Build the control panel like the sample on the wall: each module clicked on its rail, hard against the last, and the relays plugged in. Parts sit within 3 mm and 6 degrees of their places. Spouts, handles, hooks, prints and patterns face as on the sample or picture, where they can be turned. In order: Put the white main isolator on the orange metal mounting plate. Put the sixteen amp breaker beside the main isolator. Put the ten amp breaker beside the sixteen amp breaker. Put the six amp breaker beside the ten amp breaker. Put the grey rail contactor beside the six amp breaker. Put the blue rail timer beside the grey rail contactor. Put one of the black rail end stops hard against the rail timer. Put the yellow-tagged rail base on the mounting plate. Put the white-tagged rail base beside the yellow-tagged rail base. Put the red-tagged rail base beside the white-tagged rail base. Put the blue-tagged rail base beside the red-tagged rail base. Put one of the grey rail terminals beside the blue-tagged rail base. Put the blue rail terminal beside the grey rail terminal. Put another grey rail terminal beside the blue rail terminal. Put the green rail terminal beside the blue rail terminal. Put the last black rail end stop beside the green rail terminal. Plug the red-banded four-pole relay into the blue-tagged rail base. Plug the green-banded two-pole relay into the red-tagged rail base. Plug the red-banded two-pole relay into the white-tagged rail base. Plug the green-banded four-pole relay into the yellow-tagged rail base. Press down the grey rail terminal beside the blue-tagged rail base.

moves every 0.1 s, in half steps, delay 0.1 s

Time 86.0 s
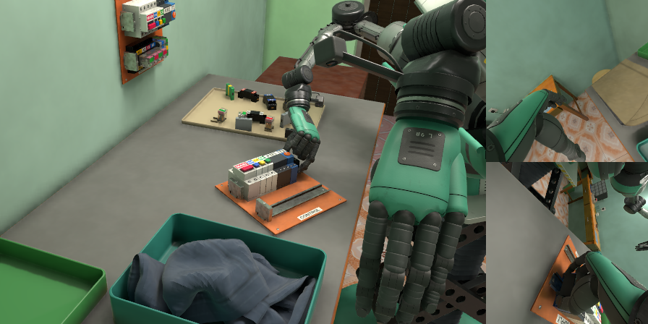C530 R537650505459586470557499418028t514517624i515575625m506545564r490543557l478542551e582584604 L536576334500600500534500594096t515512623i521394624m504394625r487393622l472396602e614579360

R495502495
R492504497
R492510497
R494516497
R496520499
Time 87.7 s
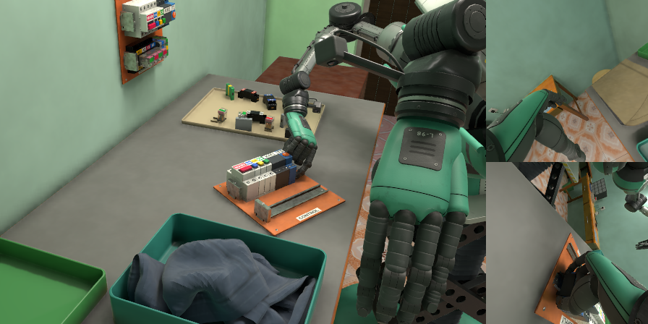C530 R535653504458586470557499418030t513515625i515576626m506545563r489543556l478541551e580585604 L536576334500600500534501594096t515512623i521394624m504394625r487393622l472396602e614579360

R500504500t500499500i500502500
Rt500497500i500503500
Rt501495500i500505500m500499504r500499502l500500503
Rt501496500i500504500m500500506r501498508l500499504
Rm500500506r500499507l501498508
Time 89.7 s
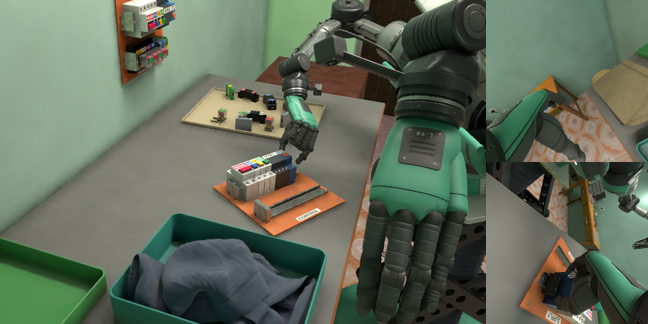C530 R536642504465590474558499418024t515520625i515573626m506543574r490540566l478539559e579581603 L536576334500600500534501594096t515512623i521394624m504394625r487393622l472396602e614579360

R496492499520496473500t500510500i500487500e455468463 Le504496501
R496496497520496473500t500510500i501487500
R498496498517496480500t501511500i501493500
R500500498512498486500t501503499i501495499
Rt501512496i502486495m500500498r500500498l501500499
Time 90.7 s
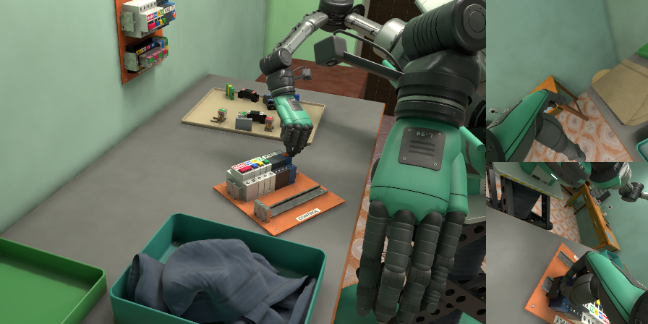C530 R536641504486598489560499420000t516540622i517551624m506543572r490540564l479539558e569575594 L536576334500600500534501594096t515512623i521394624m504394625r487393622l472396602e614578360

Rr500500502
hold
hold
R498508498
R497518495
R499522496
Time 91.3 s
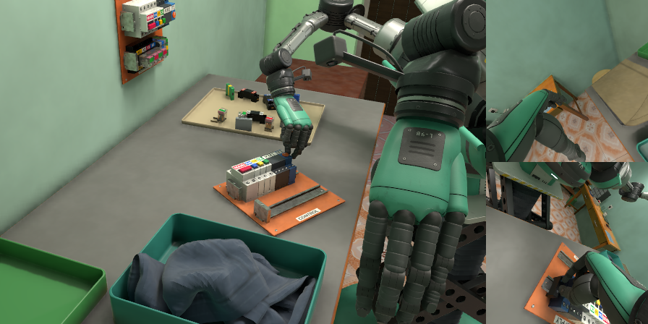C530 R535642503486598489560499420000t515536624i516557625m506543575r490540566l479539560e568576593 L536576334500600500534501594096t515512623i521394624m504394625r487393622l472396602e614578360

R500518498
R500514500
R500514502
Rt500501500
Rt500501500
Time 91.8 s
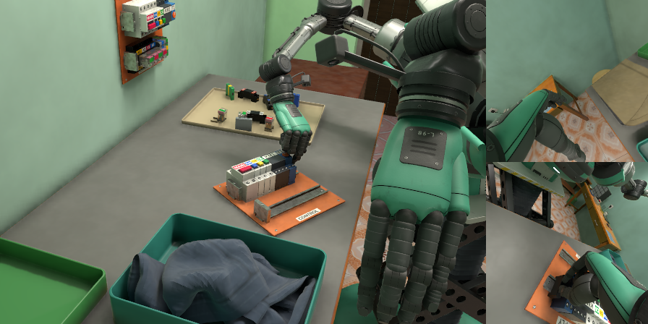C530 R535645503486598489560499420000t515536624i516557625m506543575r490540566l479539560e568577593 L537576334500600500534501594096t515512623i521394624m504394625r487393622l472396602e614578360

hold
Ri500501501
R500516500i499501501
R500520500i499502501
R498526502
R498530502
R498532502i499504500
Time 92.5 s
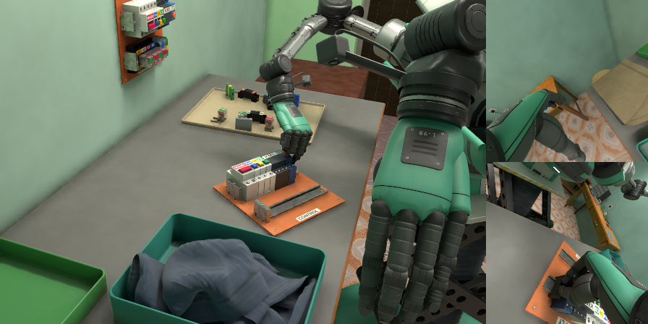C530 R535645503485598488560499420000t515535625i516556625m506543575r490540566l479539560e568577593 L537576334500600500534501594096t515512623i521394624m504394625r487393622l472396602e614578360

R498534502t500502499
hold
R498532502500498498500t500502500i499504501
Rt501504499i500499500m500500499
Rt501508498i501495499m500500497r500500498l500500498
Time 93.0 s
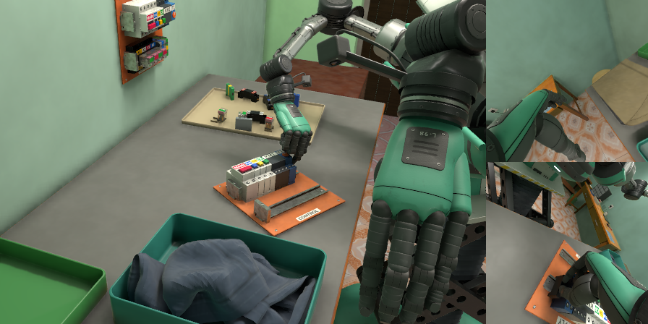C530 R535645503485598488560500420000t515536624i516557625m506544575r490540566l479539560e568577593 L537576334500600500534501594096t515512623i521394624m504394625r487393622l472396602e614578360

R498530502t501510497i501492497m500500498
R498512502t501507498i501496498e497496495
R497492504t501497500i500504500m500500501r500500501l501500500
R497480504t500488502i498510502r500500502l501500501
R500476500i499510502m500500501
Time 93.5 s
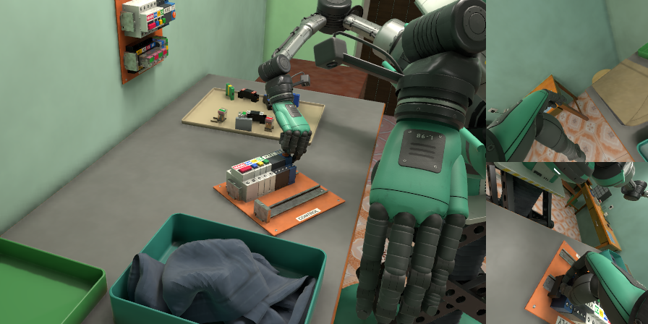C530 R535643503486598489560499420000t515537623i516558624m506544573r490540565l479539558e568576593 L536577334500600500534500594096t515512623i521394624m504394625r487393622l472396602e614578360

R502478500i499506501m500500501l500500501
R502482500
R500490500
R500496500t500499500
hold
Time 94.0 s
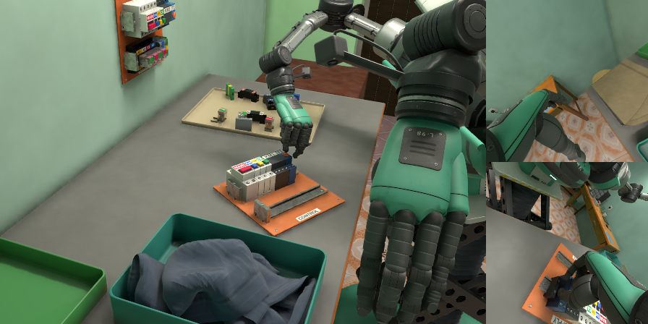C530 R535640503486598488560499420009t515530624i516563625m506544574r490540566l479539559e569575593 L536576334500600500534501594096t515512623i521394624m504394625r487393622l472396602e614578360

hold
hold
R500500500497500506500t500494500i499507500
R502500500492500511500t500489500i499512500
R504500503487500516500t500484500i500517500
R504500503482500522500t500486500i500513500
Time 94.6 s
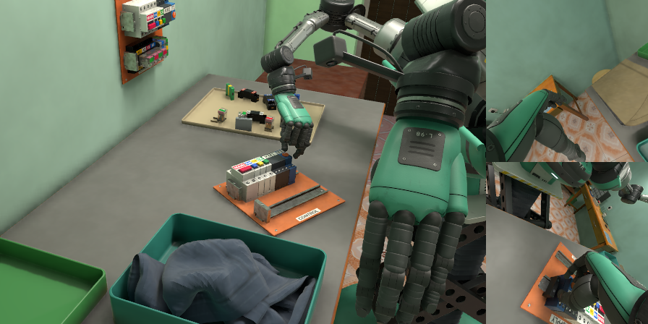C530 R535639503481597485560500420020t515522624i515572625m506544574r490540566l479539559e572576596 L536576334500600500534500594096t515512623i521394624m504394625r487393622l472396602e614578360

R506500503480502525500t500491500i500508500
R506500503482502525500e541516533
R504500503485500520500
R502498500490500513500
R500500500495500507500
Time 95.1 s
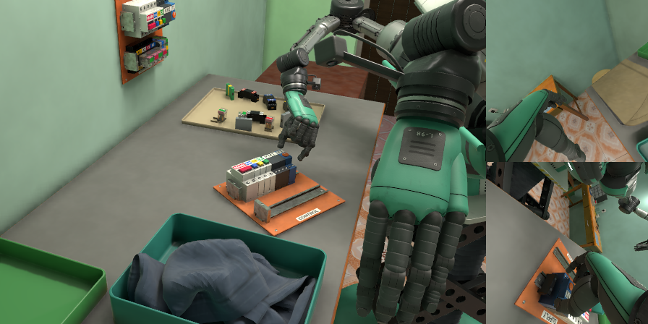C530 R535639503461587471560500420037t515511624i515582625m506544574r490540566l479539559e581581604 L536576334500600500534500594096t515512623i521394624m504394625r487393622l472396602e614578360

hold
R500500500
hold
hold
R500514500500500498500
R500528502500502498500
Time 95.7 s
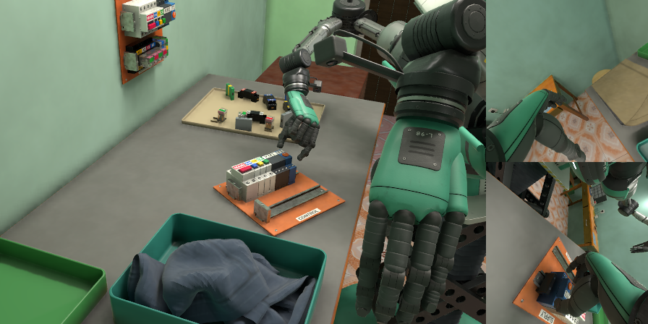C530 R535640503460586470560500420037t515511624i515582625m506544574r490540566l479539559e581581604 L536576334500600500534501594096t515512623i521394624m504394625r487393622l472396602e614578360

R500532502
R502532500
R502532498
R500530500e493500495
R500518500e496500497
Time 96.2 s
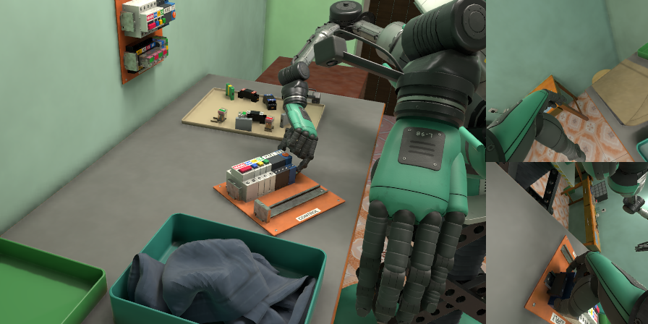C530 R535649503460587470559500419037t515511624i515582625m506544574r490540566l479539559e580583603 L536576334500600500534500594096t515512623i521394624m504394625r487393622l472396602e614578360

Re500502500
hold
hold
Rt500504500i500497500
Rt500506500i500495500
Ri500495500
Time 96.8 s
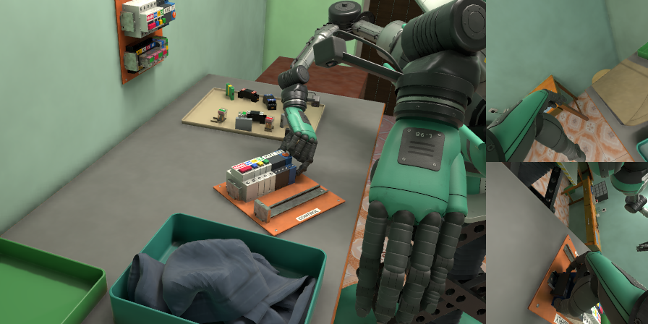C530 R535650503460587470559500419035t515512624i515581625m506544574r490540566l479539559e580584603 L536576334500600500534500594096t515512623i521394624m504394625r487393622l472396602e615578360

Rt500504500i500495500
Rt500504500i500495500
hold
Rt502516497i502484497m500500497r500500498l500500498
Rt502528493i503473493r500500497l501500497
Rt503531491i504470491m500500497
Rt503532491i504468490m500500497r500500497l501501497
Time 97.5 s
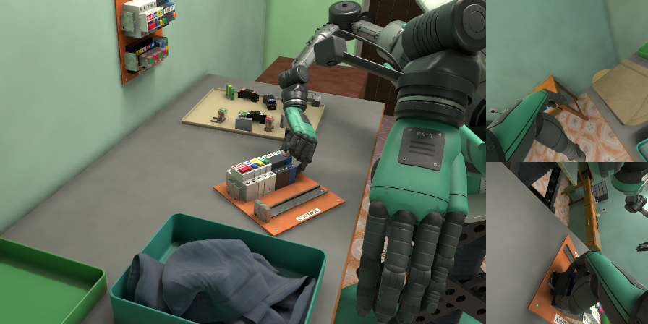C530 R535650503460587470559500419027t515518624i515576625m506544572r490540564l479539557e580584603 L536576334500600500534501594096t515512623i521394624m504394625r487393622l472396602e615578360

Rm500500497r500500497
Rt502531491m500500497l500500498
Rm500500497r500500497l500500498
Rt502528492i504471492m500500497l500500498
Rt502522495i503477495m500500497r500501497l500501498
Rt501517496i502481496m500500497l500501498
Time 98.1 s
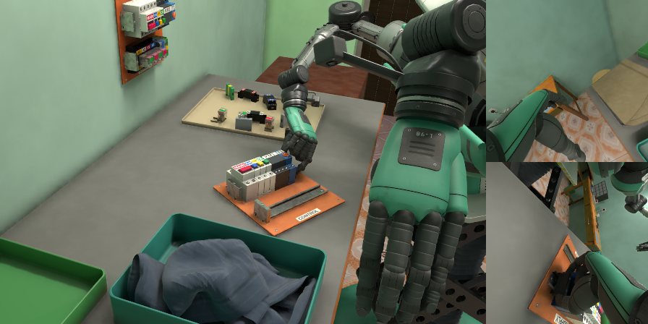C530 R535650503460587470559500419026t515519624i516576625m506544566r490540559l479540553e580584603 L536576334500600500534501594096t515512623i521394624m504394625r487393622l472396602e615578360

R500498500t501514497i501484497m500500497r500501498
R500494500t501512498i501486498m500501498r500501498
R500492500t501511498i501488498l500501499
R500492500t501510499i501489499r499501499
R500492500t501509499i501490499r499502499
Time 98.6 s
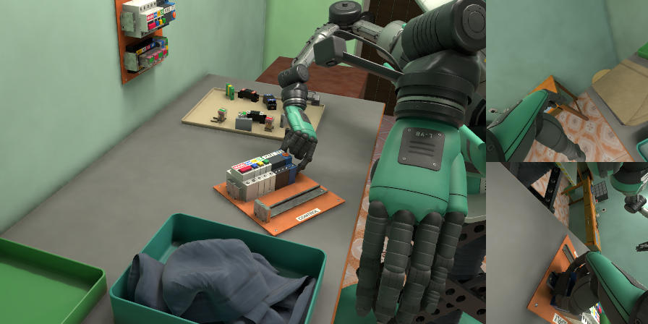C530 R535649503460587470559500419028t515517624i515576625m506545563r490541556l478541551e580583603 L536576334500600500534501594096t515512623i521394624m504394625r487393622l472396602e615578360

Rt500509499i501491499
Rt500509499r500501500
R502498500t500508499i501492499
Rm500500501r500500501l501500501
hold
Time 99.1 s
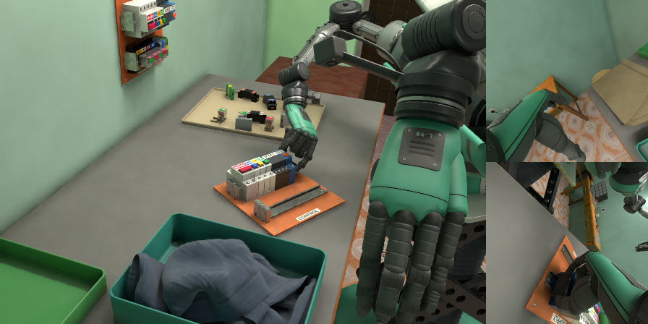C530 R535648503460587470559500419029t515517624i515576626m506545563r490543557l478542551e580583603 L536576334500600500534501594096t515512623i521394624m504394625r487393622l472396602e615578360

Ri500493499
Rl500499501
R500500500498500500500m500500501
R500504500495500503500r500499501
R500506502493502507500
R500508500491502509500
